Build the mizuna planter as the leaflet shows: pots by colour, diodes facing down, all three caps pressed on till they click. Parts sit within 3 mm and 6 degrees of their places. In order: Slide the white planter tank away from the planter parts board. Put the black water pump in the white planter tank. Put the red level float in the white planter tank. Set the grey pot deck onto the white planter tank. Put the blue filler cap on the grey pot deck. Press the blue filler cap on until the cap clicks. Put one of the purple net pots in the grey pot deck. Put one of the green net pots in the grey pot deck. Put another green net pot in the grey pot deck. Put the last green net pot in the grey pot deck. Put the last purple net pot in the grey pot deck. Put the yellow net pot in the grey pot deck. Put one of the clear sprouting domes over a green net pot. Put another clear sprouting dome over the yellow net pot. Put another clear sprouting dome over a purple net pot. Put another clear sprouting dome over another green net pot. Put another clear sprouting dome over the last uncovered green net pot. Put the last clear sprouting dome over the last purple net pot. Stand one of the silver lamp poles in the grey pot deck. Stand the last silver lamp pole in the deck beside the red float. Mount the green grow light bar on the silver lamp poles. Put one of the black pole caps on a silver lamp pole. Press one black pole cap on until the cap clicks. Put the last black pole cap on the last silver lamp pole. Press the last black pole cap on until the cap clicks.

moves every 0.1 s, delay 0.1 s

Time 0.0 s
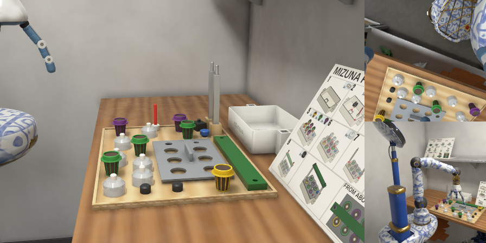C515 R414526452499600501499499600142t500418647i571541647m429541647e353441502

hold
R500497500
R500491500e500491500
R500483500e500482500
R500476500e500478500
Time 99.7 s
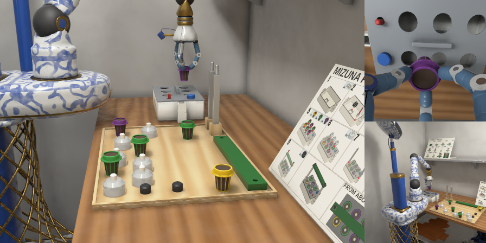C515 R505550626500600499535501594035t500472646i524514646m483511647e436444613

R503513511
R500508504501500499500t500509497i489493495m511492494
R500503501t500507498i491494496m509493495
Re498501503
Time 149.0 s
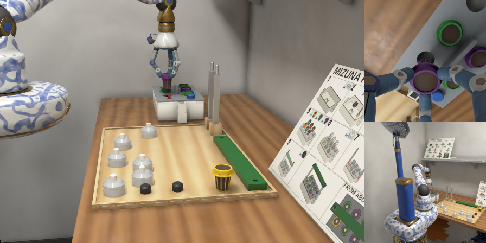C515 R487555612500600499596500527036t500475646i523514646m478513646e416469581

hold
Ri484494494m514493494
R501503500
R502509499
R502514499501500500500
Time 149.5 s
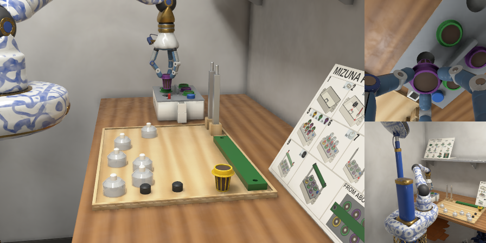C515 R487555612500600500596500527036t500475646i523514646m478513646e416469581

R501516499
R500517499
R500519500t500508497m515493493
R500518500
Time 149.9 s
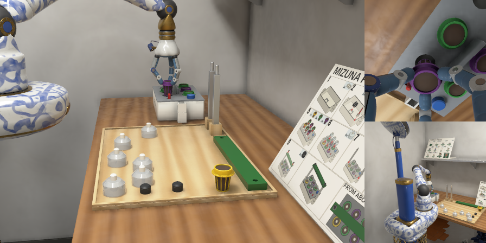C515 R488562611500600500596500527036t500475646i523514646m478513646e417472582

R500515500
R500512499
R500510500
R500508500
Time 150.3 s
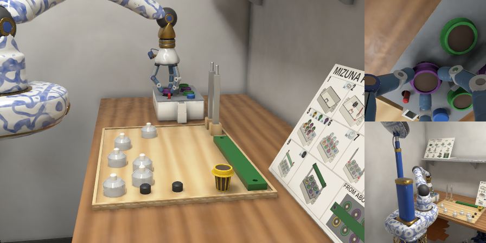C515 R488569611500600500596500527036t500475646i523514646m478513646e418475583

R500506500
R500504500
hold
hold
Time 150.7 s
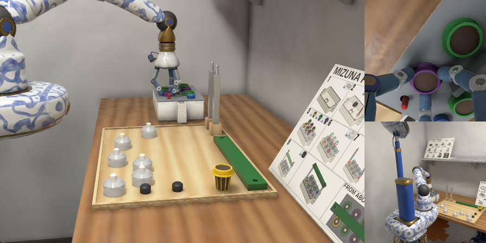C515 R488571611500600501596500527036t500475646i523514646m478513646e419476583

R500501500t500504499i492497497m508497497
R500500500t500501500i500500501m501500500
Rt500499500i501501500m499500500
R500499500t500498500i502501500m498501500
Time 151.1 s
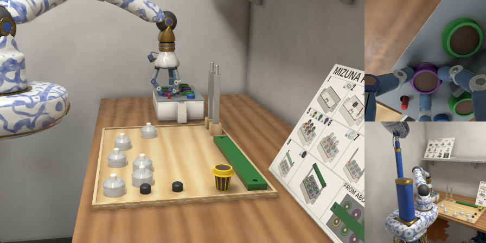C515 R488571612500600501596500527037t500474646i524514647m478513646e419476583

R500498500t500498500i502501500m498501500
R500497500t500497500i503501500m497502500
R500496499t500493500i506503500m493504500
R500496499
R500497500t500495500
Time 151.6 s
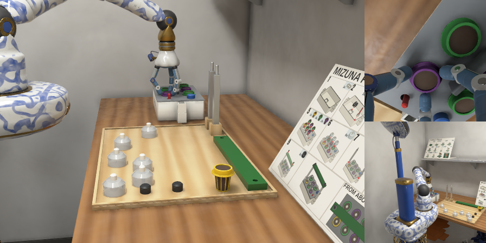C515 R488570611500600500596500527045t500470646i527516647m474515646e419475583

hold
Rt500499500
hold
R500498499t500497500i502501500m498501500
R500491498e497497501
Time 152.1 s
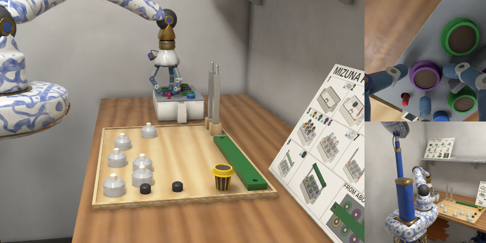C515 R488569612500600500596500527055t500465646i531518647m470518646e418475583

R501482494t500498500
R504478482
R507477468
R510480456
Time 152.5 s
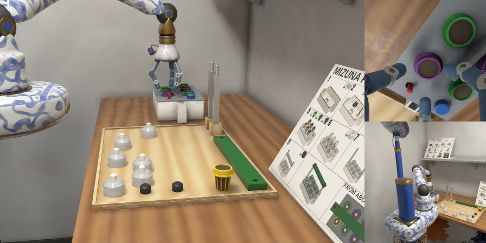C515 R489563608500600501596500527059t500463646i532519647m468519646e417471581

R511485449e505481484
R512489446
R512491446
R512493445
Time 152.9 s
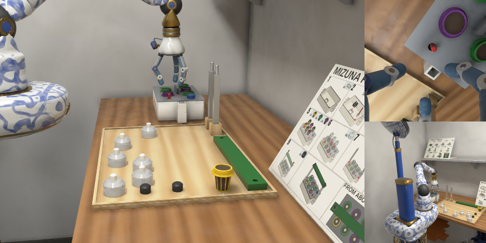C515 R493556587500600501596499527059t500463646i532519647m468519646e419462574

R512495445e512491483
R512497445
R512498445
R512498445
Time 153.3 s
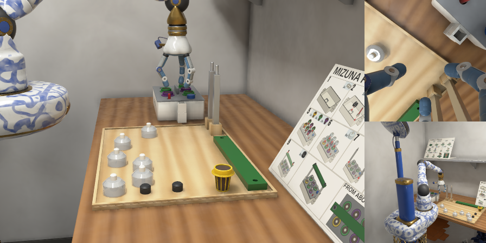C515 R498554564500600501596500527059t500463646i532519647m468519646e425457566

R512498445
R512499446e517501481
R512501445
R512501445499501500500
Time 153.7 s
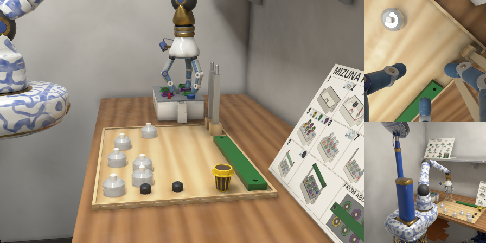C515 R504553541500600501596500527059t500463646i532519647m468519646e432455556

R512501445
R512502446
R512503446e520510475
R512504445e519512474
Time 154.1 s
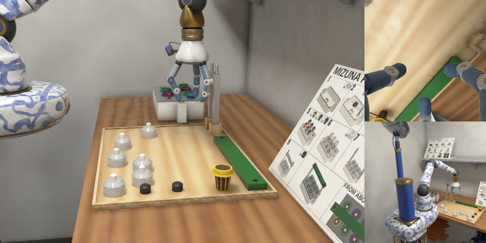C515 R509554517500600501597500526059t500463646i532519647m468519646e441457545

R512504445e519513471
R512504445499500499500
R512505446
R512507446
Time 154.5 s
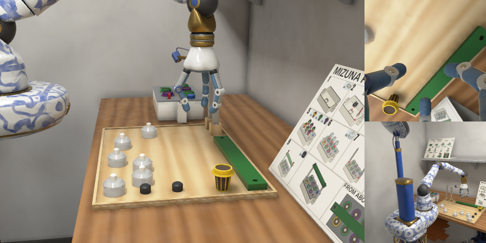C515 R514556494500600501596500526059t500463646i532519647m468519646e449463532

R511508445
R511509445
R511511448e513528460
R511513452e510531462
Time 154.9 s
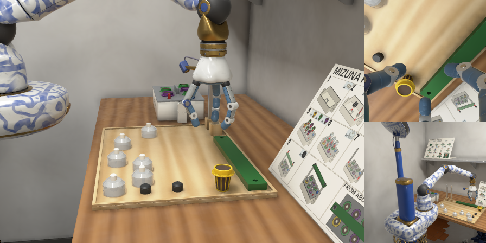C515 R519559470500600501596500526059t500463646i532519647m468519646e456472515

R510515458
R507515470
R504514482
R503509492
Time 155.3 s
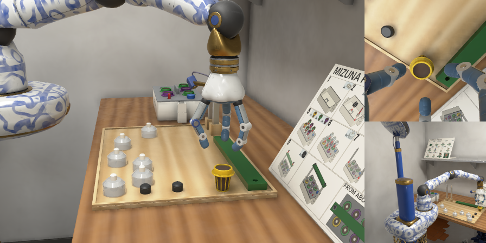C515 R523566453500600501596500526059t500463646i532519647m468519646e459485499

hold
hold
hold
hold
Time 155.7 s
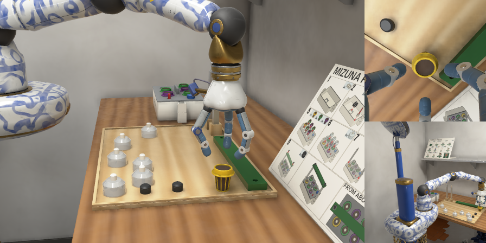C515 R524568450500600500597500526059t500463646i532519647m468519646e459487497

R499508501
R498516501499499499500
R499519501
R500518500
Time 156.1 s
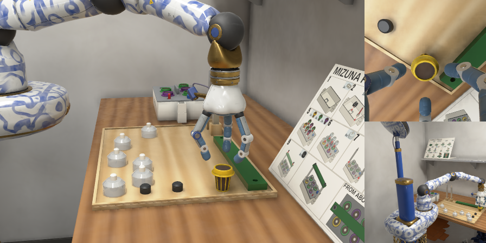C515 R523571451501600500596499527059t500463646i532519647m468519646e460488498

R500515499
R500511500
R500505501
hold
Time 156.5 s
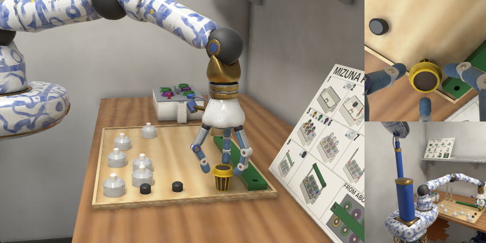C515 R523578451501600500596499527059t500463646i532519647m468519646e460491497

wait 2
Rt500505500i496497500m504498500
hold
Ri496497500m504498500
Rt500505500i495497500m504498500
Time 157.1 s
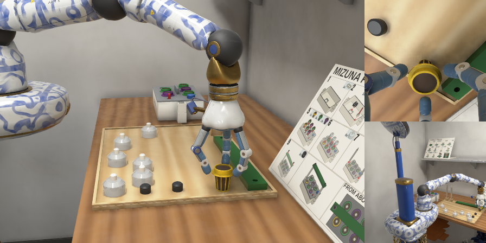C515 R523578451501600500596499527053t500466646i530517647m470517646e460491497

Rt500505500i495498500m504498500
Ri495498500m504498500
Rt500505500i495498500m504497500
Rt500504500i496497500m504497500
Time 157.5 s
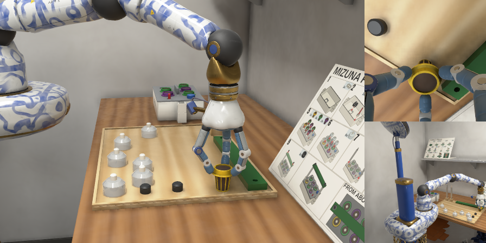C515 R523578451501600500596499527042t500472646i525515647m474515646e460491497

Rt500504500i496497500m504497500
Rt500499500i495497500m499500500
Rt500504499i495497498m505497498
Rt500508497i490494496m510494496
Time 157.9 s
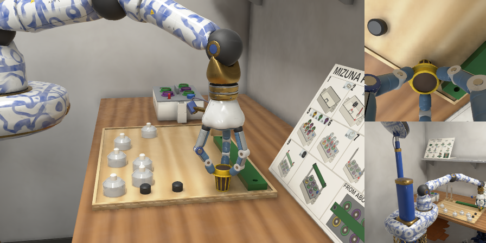C515 R523578451501600500596499527038t500473647i522513647m476514647e460491497

Rt500511496i489493494m513493494
Rt500508497i491495496m510495496
hold
Rt500508497m510494496
Ri490494495
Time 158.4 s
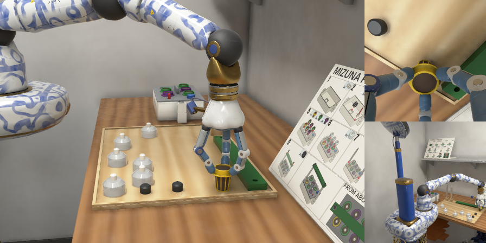C515 R523578451501600500596499527036t500475646i521513647m477513646e460491497

hold
Rm511493496
R500496500t500509497i489493495m511493495
R499488501m512493495
R496481509
R492477520i488493495
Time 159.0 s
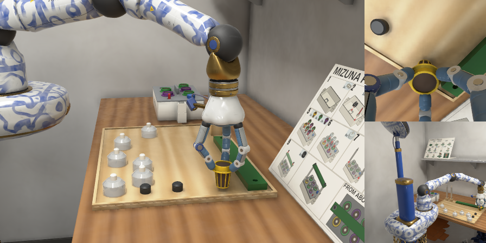C515 R523575451501600500596499527036t500475646i521513647m477513646e460489498

R489475532t500510496i487493494m513492494e495468535
R485475542t500511496i486492494m514492494
R483476548
R482478550
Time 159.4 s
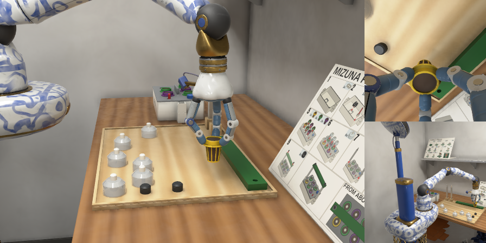C515 R518565466502600499596498527035t500475646i521513647m477513646e457475511

R482480551i486492493m514491494
R482481552e479474539
R482482552e478478537
R482483551e476479533
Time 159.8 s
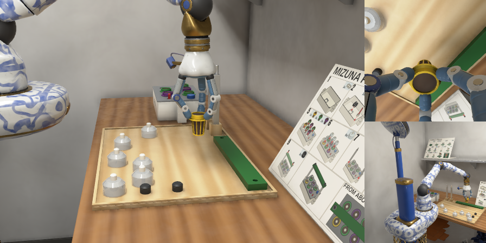C515 R510556488502600499596498527035t500475646i521513647m477513647e449461528

R481484552501500502500e474480530
R481485553e473482528
R482486553e472484527
R482487552e472486525
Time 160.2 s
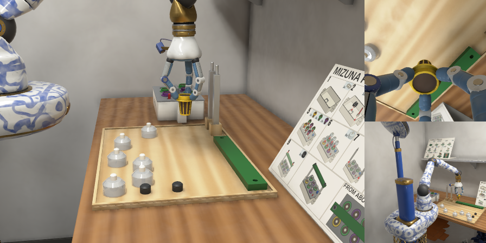C515 R502550510501600500596499527035t500475646i521513647m477513647e438452542

R481487553e472487523
R481488553e472489520
R481490553e473492519
R482491553e474494518
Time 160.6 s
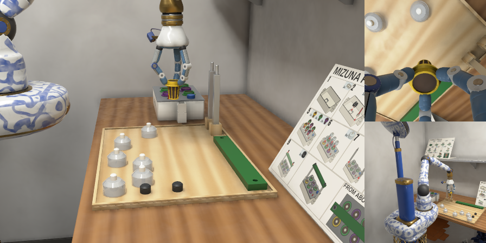C515 R494545533501600499596499527035t500475646i521513647m477513647e425446552

R482493553501500501500e476496517
R481497553
R483503546
R487510536
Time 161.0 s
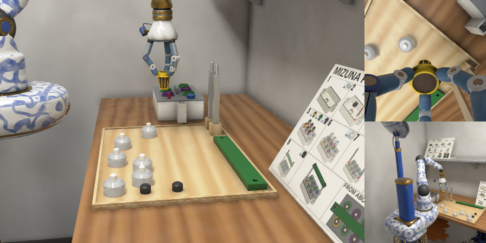C515 R487542553501600500596500527035t500475646i521513647m477513647e414444560

R493511522
R497506509
R499501502
hold
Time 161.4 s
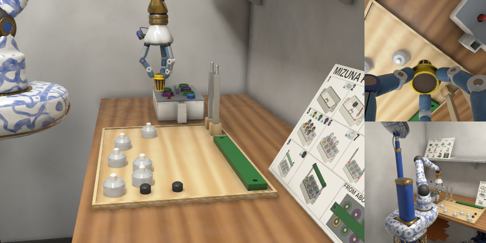C515 R483546563500600500596500527035t500475646i521513647m477513647e411446564

hold
B501503500
B505512500
B511526500
B517539500
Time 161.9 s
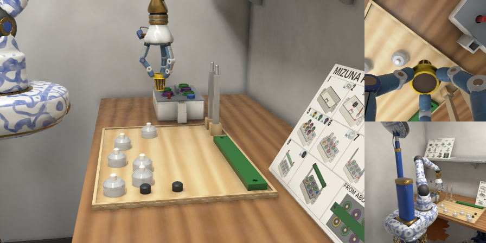C515 R484546565500600500596500527035t500475646i521513647m477513647e411445566

B521547500
B523552500
B524554500
B523552499
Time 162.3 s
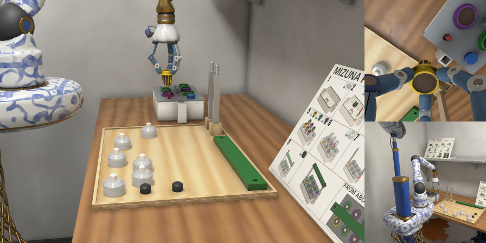C515 R489546585500600500596500527035t500475646i521513647m477513647e417445586

B520546499
B516536500
B510523500
B504510500
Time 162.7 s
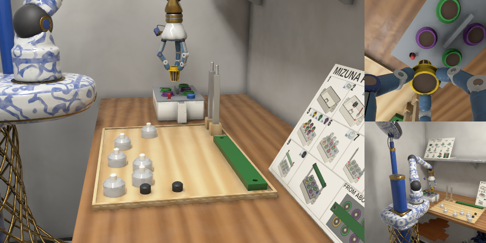C515 R495546606500600500596500527035t500475646i521513647m477513647e423446606

hold
hold
hold
hold
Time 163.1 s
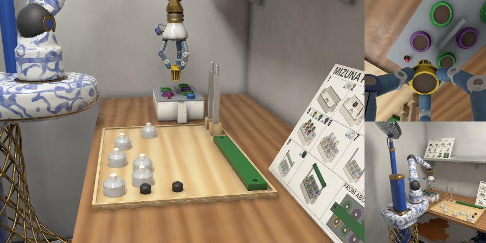C515 R496546608500600500596500527035t500475646i521513647m477513647e423446609

hold
R498491506
R495484515
R490485528
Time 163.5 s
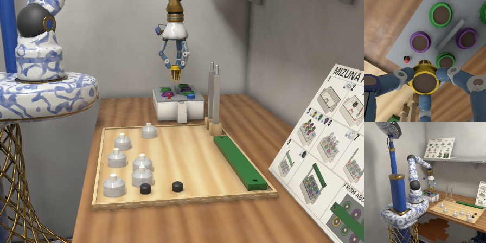C515 R496545609500600500596500527035t500475646i521513647m477513647e423445609

R486492539
R483500546
R483506548e487510519
R483513547e490515521
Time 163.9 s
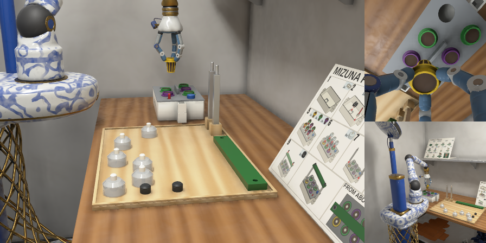C515 R490541624500600500596500527035t500475646i521513647m477513647e416445612

R484518545501500501500e493516519
R488521535
R492522524
R495520514
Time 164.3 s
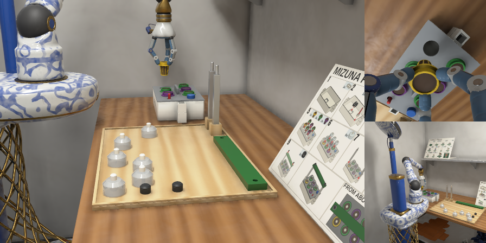C515 R484548643500600500596501527035t500475646i521513647m477513647e413452620

R497515507
R499508502
hold
hold
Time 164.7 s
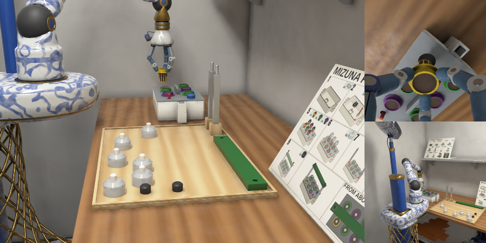C515 R482555647499600500596501527035t500475646i521513647m477513647e414455623

Rt499510496m515492493
R501500500
R502505501499500499500
R504510501498500499500
R503514501498500499500
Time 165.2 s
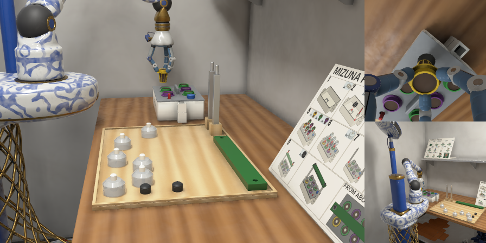C515 R482555647500600500596500527035t500475646i521513647m477513646e414456623

R502517501498500499500
R500519500499500499500
R500518500
R500516499
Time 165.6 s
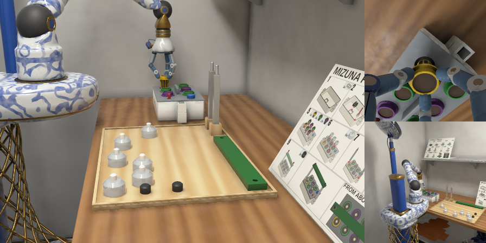C515 R483563647501600497596500527035t500475646i521513647m477513646e415460626

R500513499e501508505
R500511500
R499509501
R500506500
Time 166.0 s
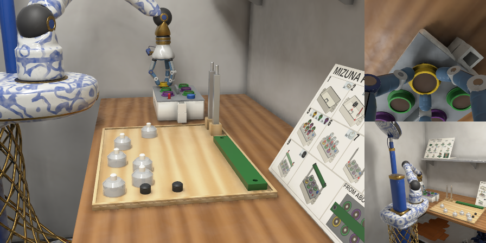C515 R483569647501600497596500527035t500475646i521513647m477513646e416463628

R500505500
hold
hold
R500500500t500507497i489494495m511494495
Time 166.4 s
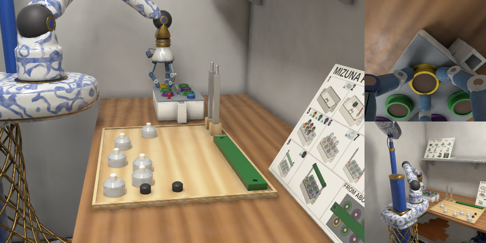C515 R483571647502600497596499527035t500475646i521513646m477513646e417464628

Rt500502500i496498499m504498499
R500499500t500499500i501500500m499500500
R500498500t500499500i501501500m499501500
R500498500t500498500i502501500m498501500
R500497500t500498500i502501500m498501500
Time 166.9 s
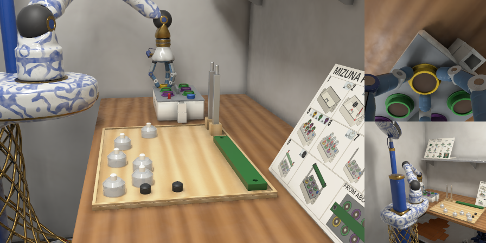C515 R483570647501600497596499527038t500473646i522513647m475514647e417464628

R500496500t500494500i506503500m495503500
R500496500t500493500i507504500m495503500
hold
Ri504502500
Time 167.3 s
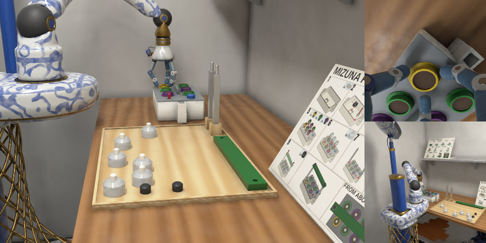C515 R483569647501600497596499527050t500467647i528516647m471517647e417463628

Rm499501500
hold
R500498499
R500491497
R499484492
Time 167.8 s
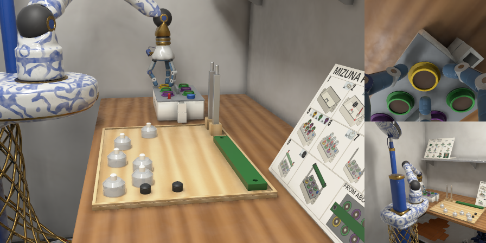C515 R483569647501600497596499527054t500465647i530518647m470518647e417463628

R498482479
R497484465
R497487454e497477482
R496490448e499478481
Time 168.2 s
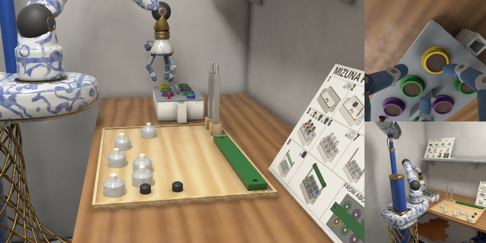C515 R483562639502600498596499527054t500465647i531518647m470518647e415456623

R496493446e502479479
R496496445500500501500e505481478
R496497444e507484478
R496498445e508485478
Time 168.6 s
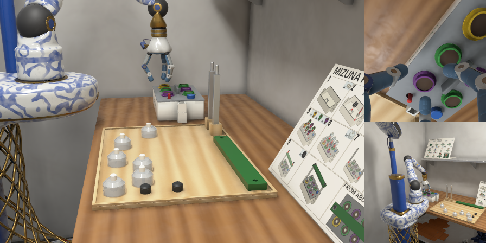C515 R481559616502600498596499527054t500465647i531518647m470518647e416446614

R496500445e510487477
R496501444500500500500e512489477
R495502444e513491478
R495503445e515494477
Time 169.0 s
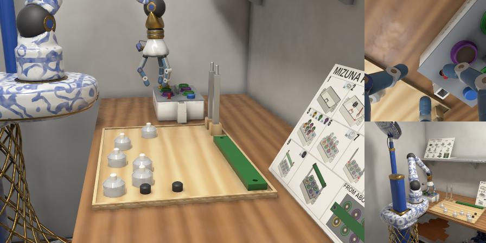C515 R479559592501600499596499527054t500465647i531518647m470518647e420440603

R496504446e517496477
R496506446500501501500e519498477
R496508446e522501477
R496510446e523503477
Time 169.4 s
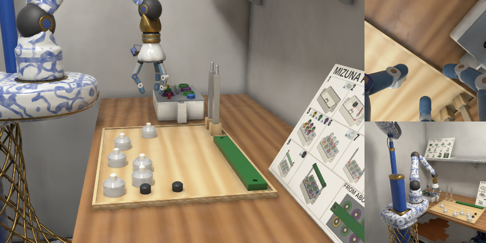C515 R477560569501600500596499527054t500465647i531518647m470518647e427438593

R496513451
R497516458
R498517471
R499515483
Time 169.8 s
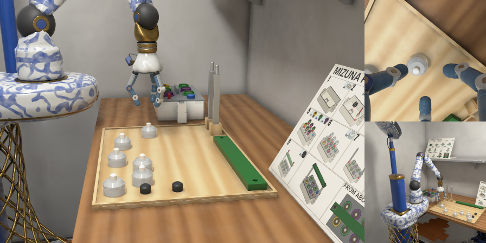C515 R476566548500600500596500526054t500465647i531518647m470518647e438440582

R499509493
R500503498
hold
hold
